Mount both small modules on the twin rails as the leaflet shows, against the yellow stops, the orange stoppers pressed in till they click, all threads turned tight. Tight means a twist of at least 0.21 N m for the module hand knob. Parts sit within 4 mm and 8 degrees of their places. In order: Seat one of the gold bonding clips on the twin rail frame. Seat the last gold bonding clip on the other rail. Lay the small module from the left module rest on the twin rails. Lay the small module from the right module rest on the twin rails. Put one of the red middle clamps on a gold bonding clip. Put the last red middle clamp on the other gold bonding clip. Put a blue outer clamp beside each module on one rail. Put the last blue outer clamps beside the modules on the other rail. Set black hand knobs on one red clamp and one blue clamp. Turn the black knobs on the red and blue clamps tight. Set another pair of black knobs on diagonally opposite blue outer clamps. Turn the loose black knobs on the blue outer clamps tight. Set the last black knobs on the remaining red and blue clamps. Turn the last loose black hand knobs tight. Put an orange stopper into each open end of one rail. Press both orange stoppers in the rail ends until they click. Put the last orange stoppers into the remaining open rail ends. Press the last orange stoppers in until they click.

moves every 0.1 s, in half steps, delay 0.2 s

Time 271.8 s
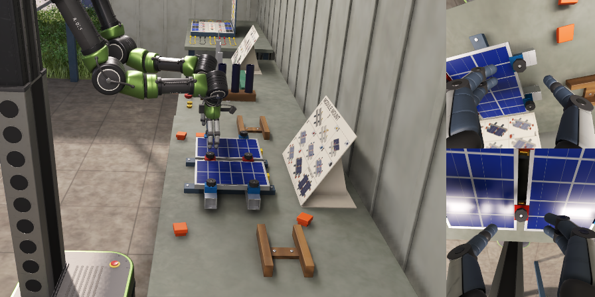C525 R493675653500600500517500401078t500452645i512547647m488547647e412610619 L492675707501600500529499596077t500548646i512453647m488454647e403612713

hold
hold
B505499500
B513496500
B522493500
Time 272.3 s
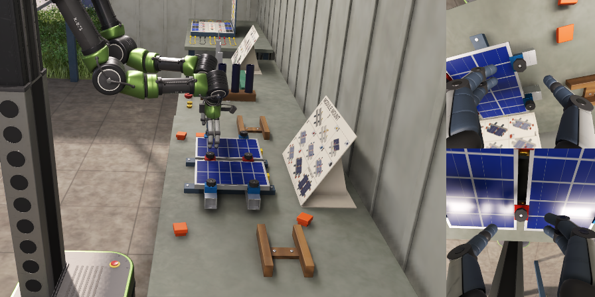C525 R493675653500600500517500401078t500452645i512547647m488547647e412610619 L492675707500600501529499596077t500548646i512453647m488454647e403612713

B531490500
B539488500
B545487501
B549486501
B552484501
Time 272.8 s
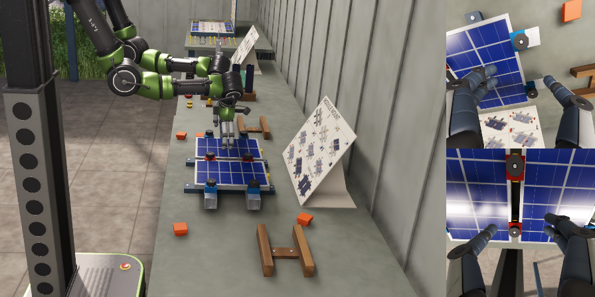C525 R508675649500600500517500401078t500452645i512547647m488547647e425610616 L507675703501600500529499596077t500548646i512453647m488454647e416612709

B553484500
B552484500
B550485500
B547486501
B542488501
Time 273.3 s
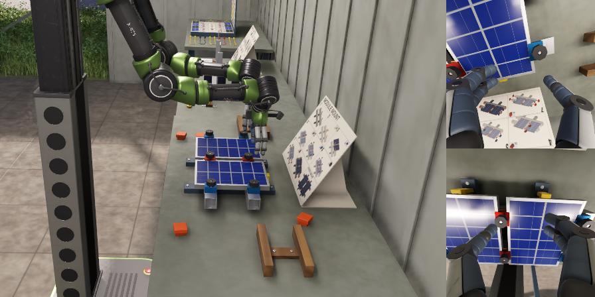C525 R539675641500600500517500401078t500452645i512547647m488547647e457610607 L537675695500600501529499596077t500548646i512453647m488454647e449612701

B534490500
B526492500
B517495500
B508498500
hold
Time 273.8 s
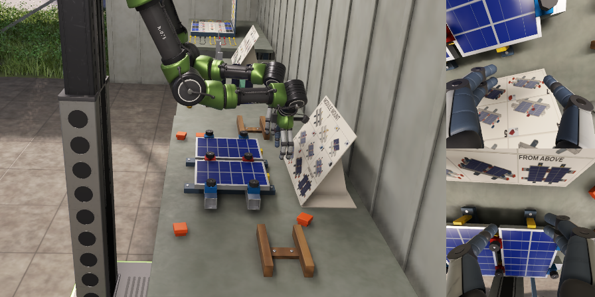C525 R556675637499600500517500402078t500452645i512547647m488547647e472611603 L554675690500600501528499596077t500548646i512453647m488454647e463612697

hold
hold
hold
hold
hold
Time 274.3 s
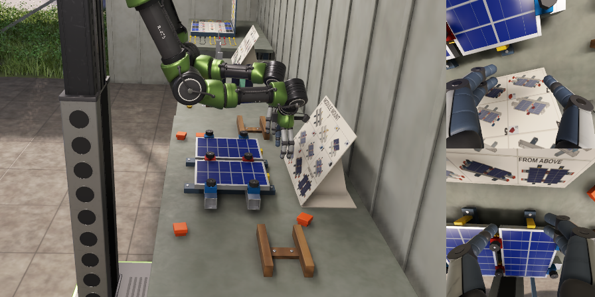C525 R555675637500600500517500402078t500452645i512547647m488547647e474610603 L554674691501600500529499596077t500548646i512453647m488454647e465612697

hold
hold
hold
R498494487498506496500 L481492512500498504500
R502490473495512492500 L465488528499494509500
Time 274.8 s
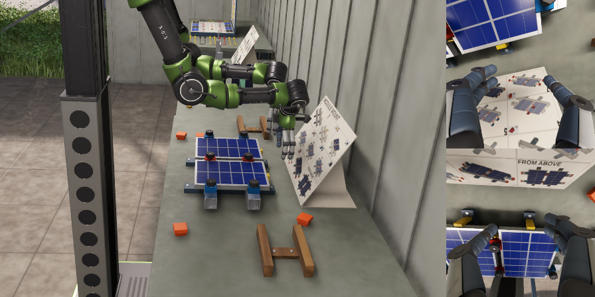C525 R556675637500600500517500401078t500452645i512547647m488547647e475610603 L554675690500600501529499596077t500548646i512453647m488454647e466612696

R507492446492522486500 L435488554500490516500
R510496425489532479500 L408492576500486523500
R511504404486542473500 L387500591500482528500
R511508392486546468500 L377506596500482531500
R512516386487548467500 L374514597502482532500
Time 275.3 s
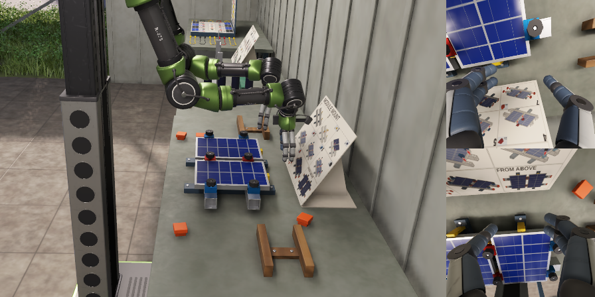C525 R558674628508600495503495400078t500452645i512547647m488547647e470613600 L543673700491600500523502597077t500548646i512453647m488454647e461614699

R515522385489548463500 L376518598504482533500
R517530386490548462500 L376526598507482532500
R516538388492546463500 L377532596507482532500
R515548393494542464500 L378542595507482532500
R513560401496538465500 L382552592508484530500
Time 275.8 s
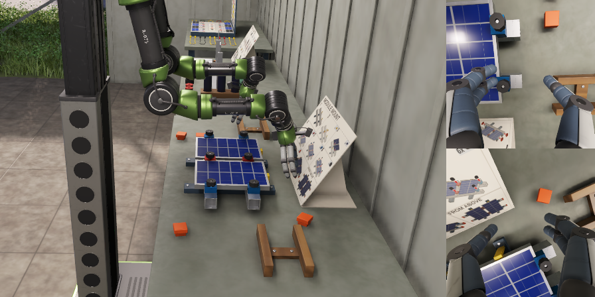C525 R562679601530593480464492407078t500452645i512547647m488547647e453617595 L514678722466594498507504600077t500548646i512453647m488453647e445618706

R513572417497530470500 L389568585507486527500
R513576436498524476500 L399580575506488525500
R509570458498514485500 L424582553504492516500
R507556476499508490500 L452572530504496509500
R503534490 L477548512502498504500
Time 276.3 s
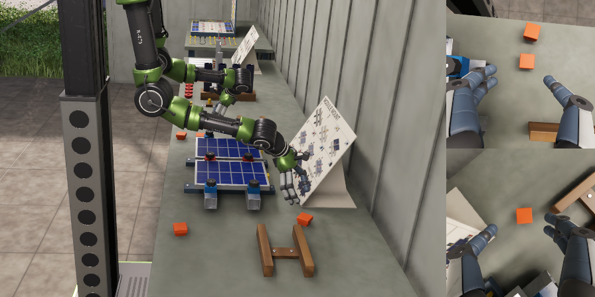C525 R566692585542586471444499417078t500452645i512547647m488547647e450617594 L492690738450586497496501600077t500548646i512453647m488453647e439618706

hold
hold
hold
hold
hold
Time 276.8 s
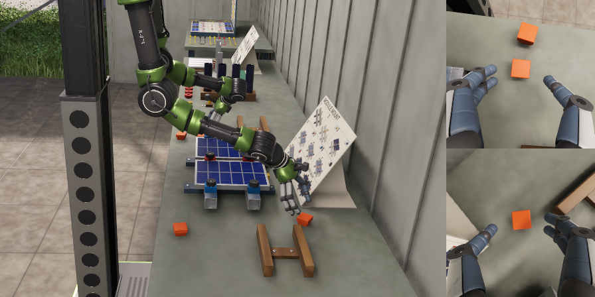C525 R567698583544585470443501418078t500452645i512547647m488547647e453617594 L488698741447585497495500600077t500548646i512453647m488453647e440618707

hold
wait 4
R502514497t500508500i500492500m500492500 L492516502500502500500t500492500i500508500m500508500
R503530495500498500500t500512500i500489500m500488500 L486532501t500489500i500512500m500512500
R507546492t500512500i500489500m500488500 L480546502500504500500t500489500i500512500m500512500
R510550492t500512500i500488500m500488500 L481550500t500488500i500512500m500512500
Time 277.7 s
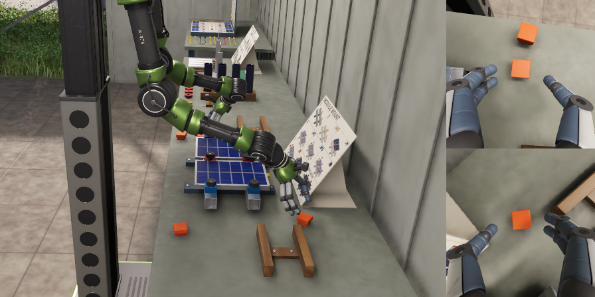C525 R567698583544585470443501418076t500453646i512546647m488546647e453617593 L488698741447585497495500600075t500547646i512454647m488454647e440618707

R507540492500498500500t500512500i500488500m500488500 L484540500t500488500i500512500m500512500
R503526495t500512500i500487500m500488500 L488528500t500488500i500512500m500512500
R499512497t500503499i500497499m500498499 Lt500497499i500503499m500503499
Rt500510497i500492498m500492498 Lt500489497i500509498m500509498
Rt500519493i500486495m500485495 Lt500480492i500515495m500515495
